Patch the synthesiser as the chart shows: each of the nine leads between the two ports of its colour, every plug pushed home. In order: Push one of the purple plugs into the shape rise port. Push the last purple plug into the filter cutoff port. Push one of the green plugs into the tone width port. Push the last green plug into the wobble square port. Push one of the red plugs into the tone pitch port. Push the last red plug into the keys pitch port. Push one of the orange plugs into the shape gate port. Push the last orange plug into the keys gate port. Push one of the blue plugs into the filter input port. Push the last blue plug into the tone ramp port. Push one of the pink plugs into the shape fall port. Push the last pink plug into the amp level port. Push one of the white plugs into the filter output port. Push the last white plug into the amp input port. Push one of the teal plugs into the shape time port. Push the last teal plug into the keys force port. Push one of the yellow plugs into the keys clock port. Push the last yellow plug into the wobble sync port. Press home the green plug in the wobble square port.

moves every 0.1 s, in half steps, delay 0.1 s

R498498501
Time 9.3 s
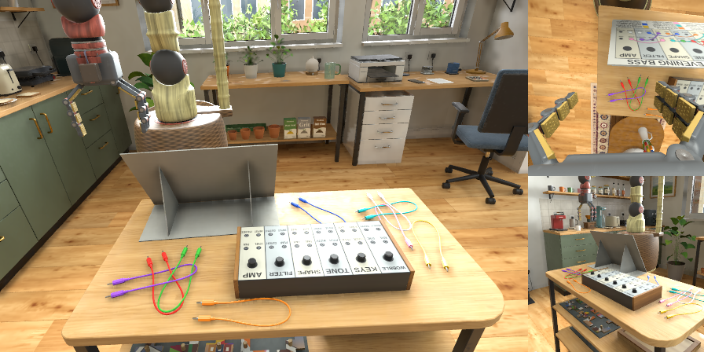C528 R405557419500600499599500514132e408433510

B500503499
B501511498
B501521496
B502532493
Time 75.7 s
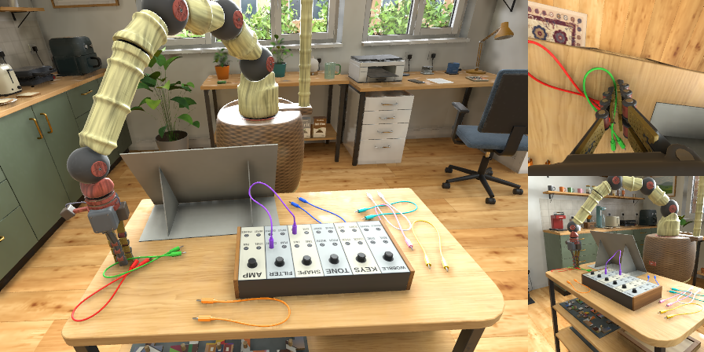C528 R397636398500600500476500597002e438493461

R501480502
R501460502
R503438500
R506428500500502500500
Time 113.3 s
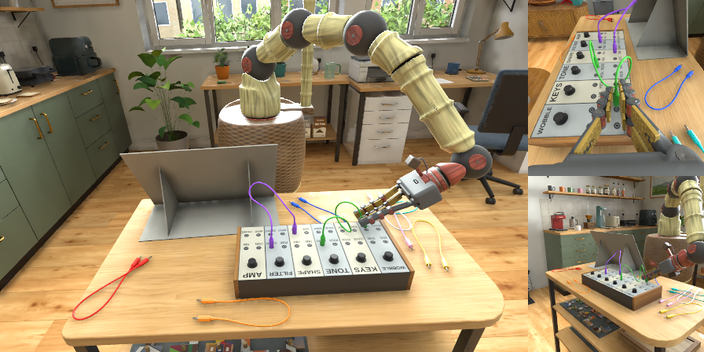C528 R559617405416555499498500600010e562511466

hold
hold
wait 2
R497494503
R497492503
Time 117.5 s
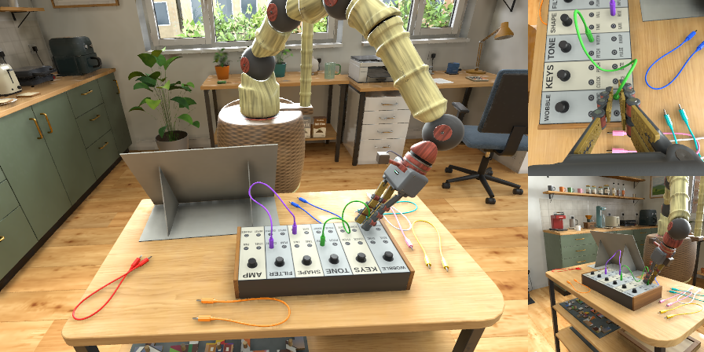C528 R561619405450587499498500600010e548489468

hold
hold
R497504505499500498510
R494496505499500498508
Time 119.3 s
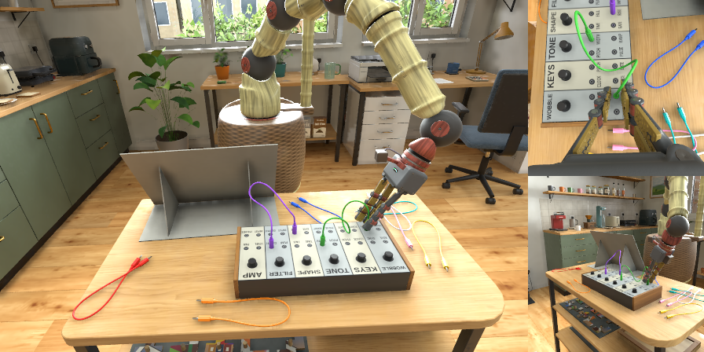C528 R561617404454589499498500600018e547486469

hold
hold
hold
hold
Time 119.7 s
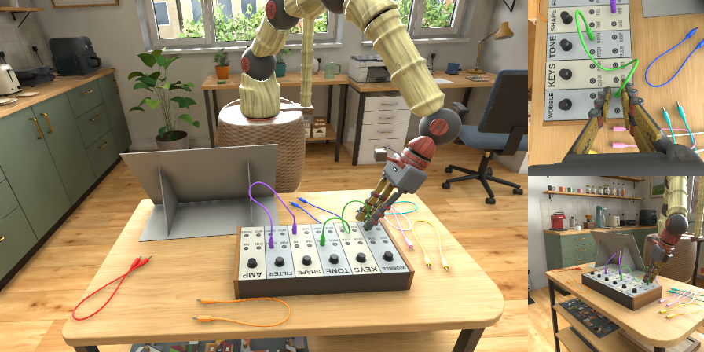C528 R561617404455589499498500600018e546485469

R497496503500500500488
hold
hold
hold
hold
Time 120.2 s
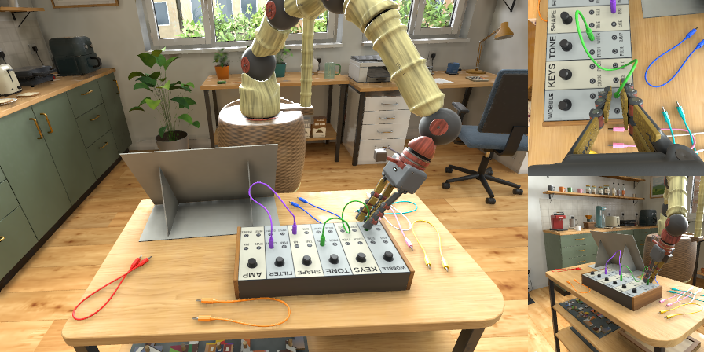C528 R561617404455589499498500600013e546485469

hold
hold
hold
hold
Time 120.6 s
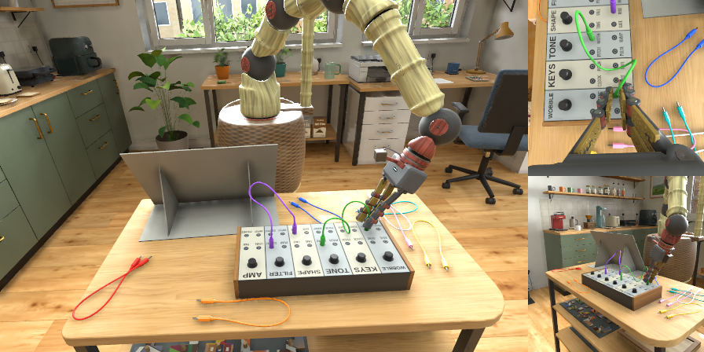C528 R561617404455589499498500600011e546485469

hold
R497500503
R498504504
R498510504
R497514503
R497516503
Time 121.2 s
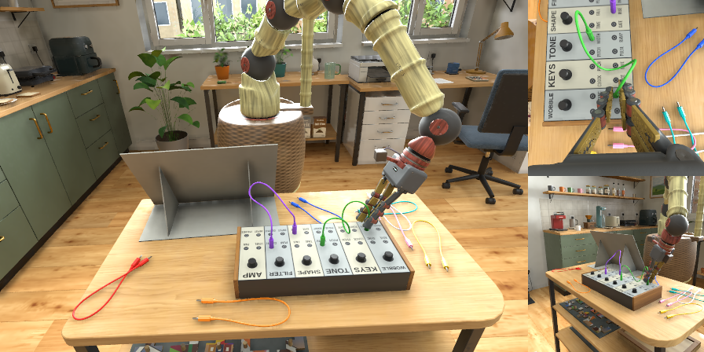C528 R561617404455589499498500600011e546485469

hold
hold
R495516504500500497500
hold
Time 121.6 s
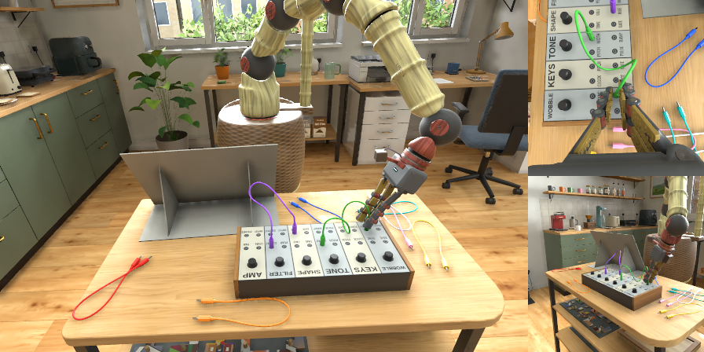C528 R561618404454589499498500600011e547486468

hold
R497514503500498500500
R498514504500498503500
R498514504500500503500
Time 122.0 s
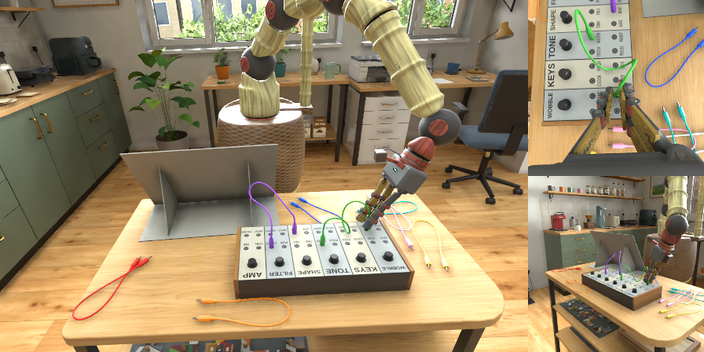C528 R561618404455589499498500600011e546486468

hold
hold
R495506504500500497515
R494498505
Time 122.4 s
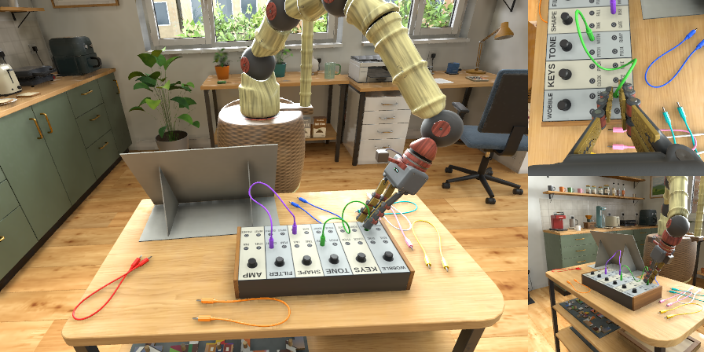C528 R561618404453588499498500600011e547487468

R494496505
hold
hold
R500494503
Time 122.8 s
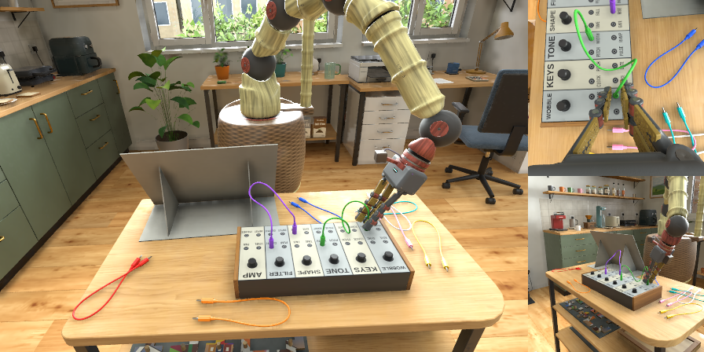C528 R561618405454589499498500600020e546485469

R508494504
R520492502
R533490501
R538488502
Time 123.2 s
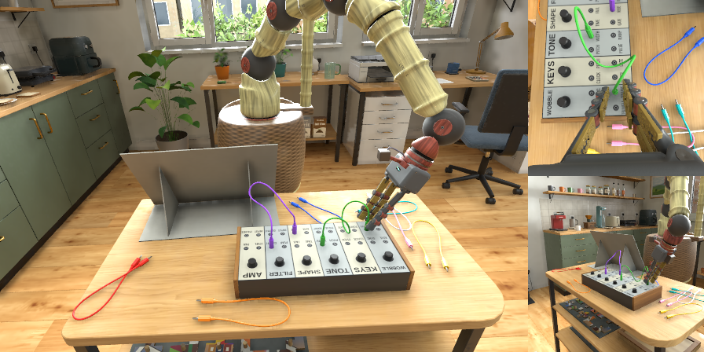C528 R564617405454589499498500600026e547486469

R525490502
hold
R497496503
hold
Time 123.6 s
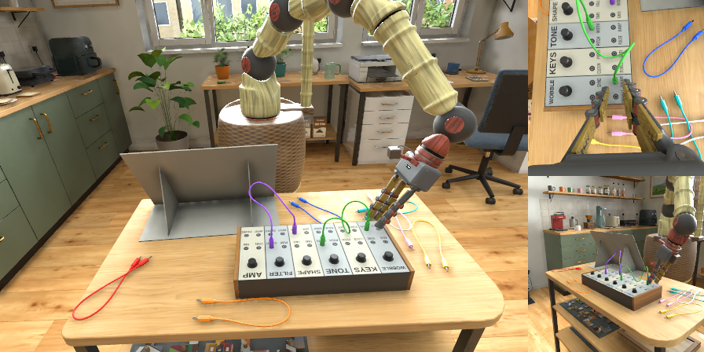C528 R568616405454589499498500600026e550487469

R500494503
R505480503
R511460501
R520430502
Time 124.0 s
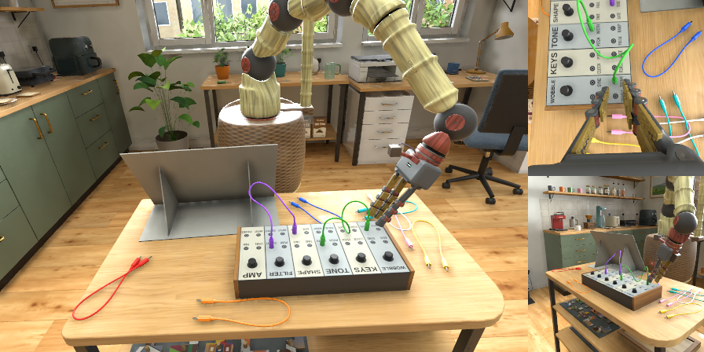C528 R569614405454589499498500600026e550486470

R524406503
R518386503
R507382502
R496380501500500500500
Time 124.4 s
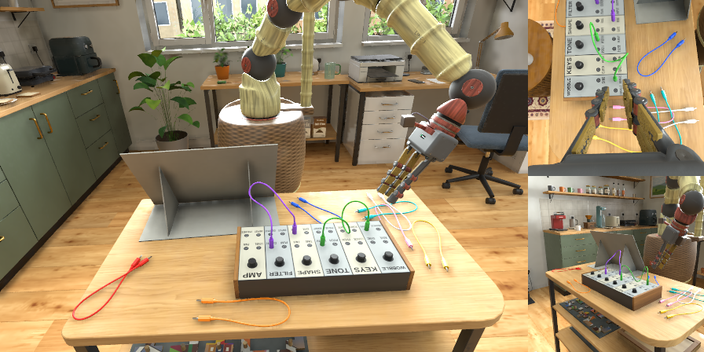C528 R574594405454589499498500600026e549477474

R482384500500498500500
R452402496500494497500
R421424491502492496500
R396454488502490493500
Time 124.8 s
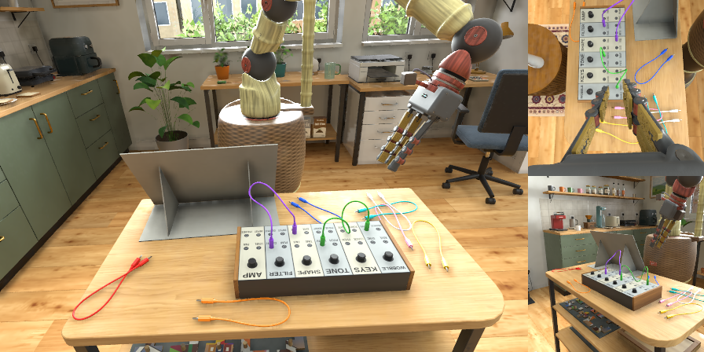C528 R567573404456590497495501600026e541464481

R386478486502488493500
R383492486501486492500
R383496486501486492500
R383496486501486492500
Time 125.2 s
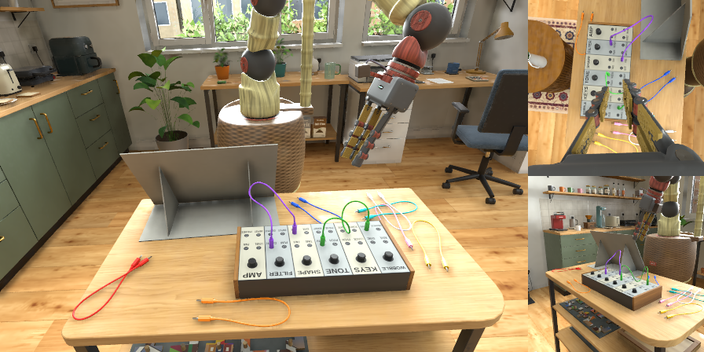C528 R544569401462592494486500599026e526454485

R385496487502486493500
R383496486502486493500
R383496486502486493500
R383496486501486492500
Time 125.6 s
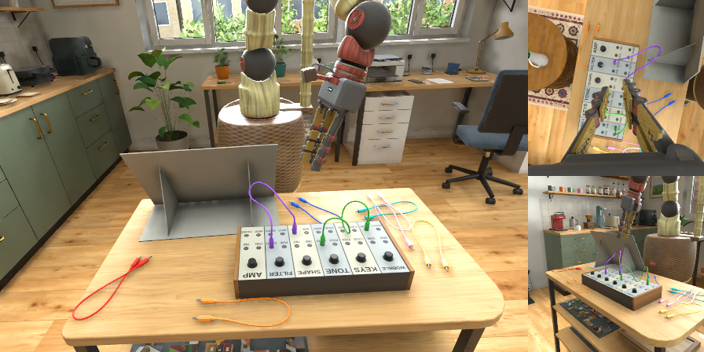C528 R519569397468595492475500597026e513449487

R383496486501486492500
R383498486502486493500
R383498486502488493500
R385504485504488492500
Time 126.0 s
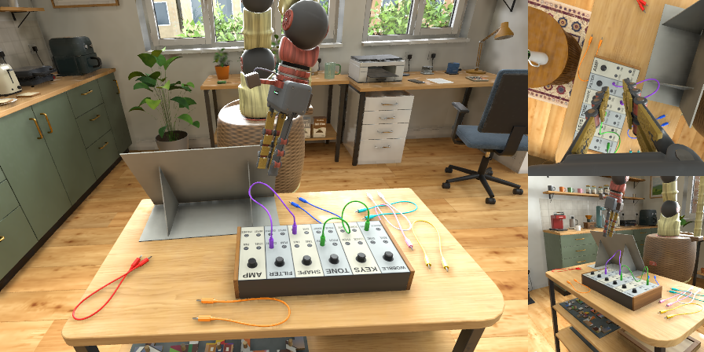C528 R495569394475596491466500594026e501446489

R386510486504486492500
R388522485502486493500
R389532486503488495500
R395544487503488495500
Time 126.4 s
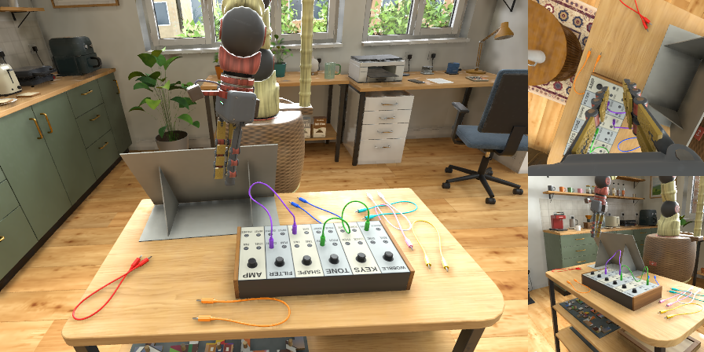C528 R471573390482598491457500590026e490447485

R397552487502488493500
R400556487500488494500
R400558487502488496500
R403558488503488495500
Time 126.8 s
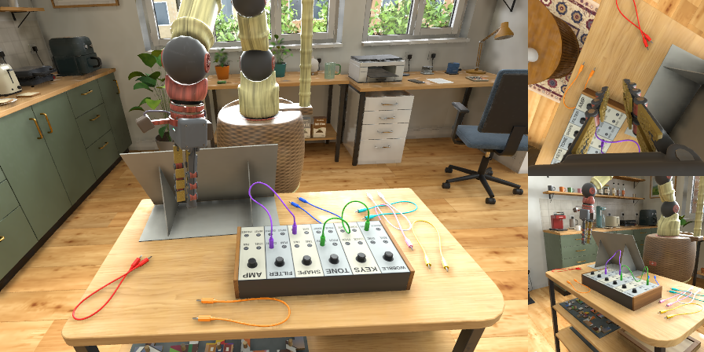C528 R449584387488599492449500586026e478454477

R403558488503488495500
R402558486502488496500
R403558488502488496500
R403558488503488495500
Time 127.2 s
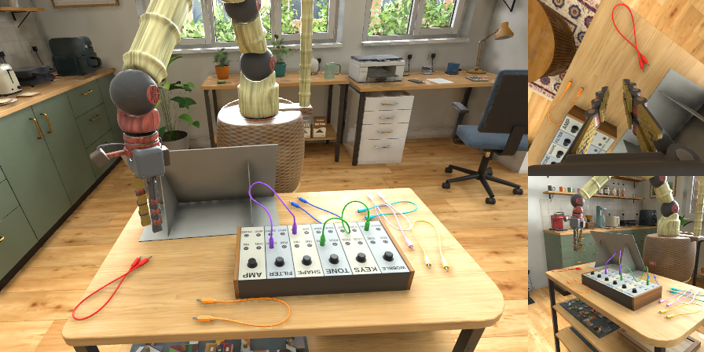C528 R428597383493600495441500581026e465465468

R405558486503488495500
R405560486502488496500
R407558487503490497500
R414560489503490497500
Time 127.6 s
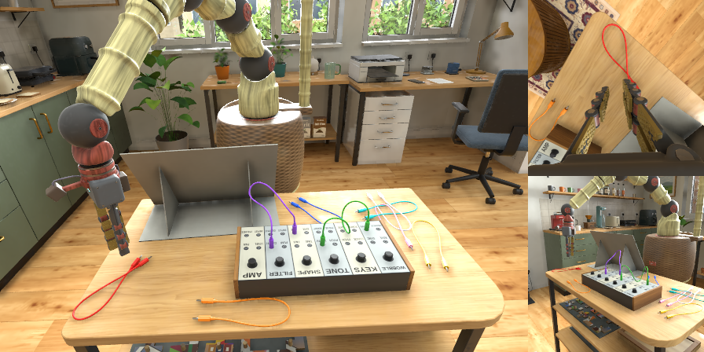C528 R407610380498600498434501576026e450480461

R426562489503492497500
R455556493502494499500
R482542497
R500520500
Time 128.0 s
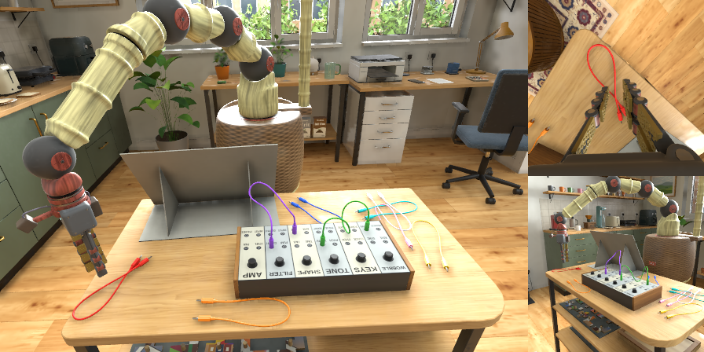C528 R394623378501600501430500572026e440497456

hold
hold
hold
hold
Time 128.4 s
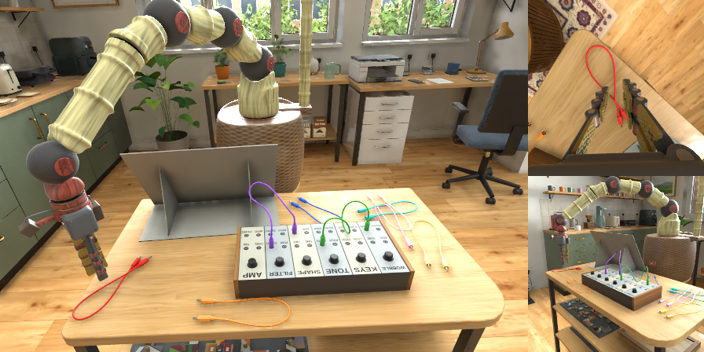C528 R394625378500600500430500572026e439499455

hold
R504496502
R505496503
R505496503
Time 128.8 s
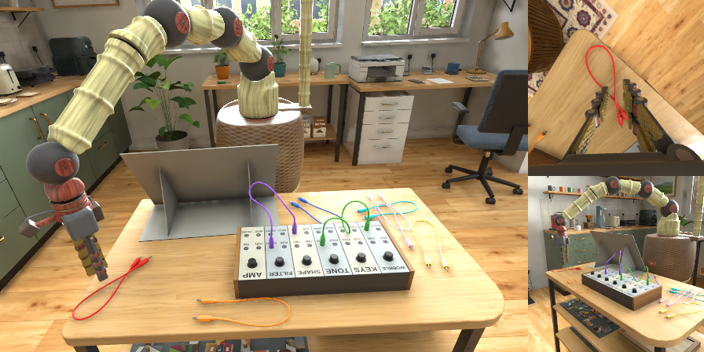C528 R394625378500600500431500572026e439499455

hold
hold
R503506503500502500500
R503520503500504500500
R504536502500506500500
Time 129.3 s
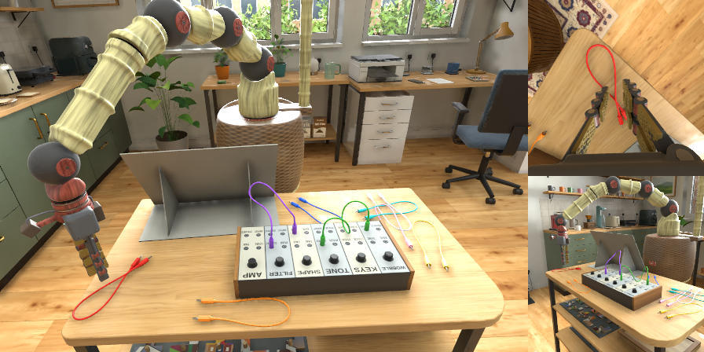C528 R394626378500600500431500572026e439500455

R503542500
R503536500498502501500
R501526502498502501500
R503510503
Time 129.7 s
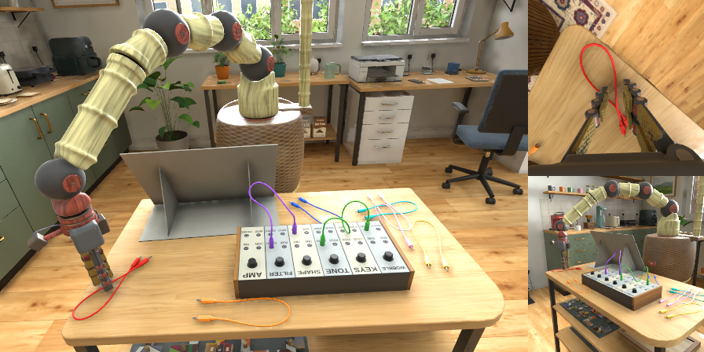C528 R394635378500600500433500574026e439506453

hold
hold
R503502503502500499490
R503502503502500499490
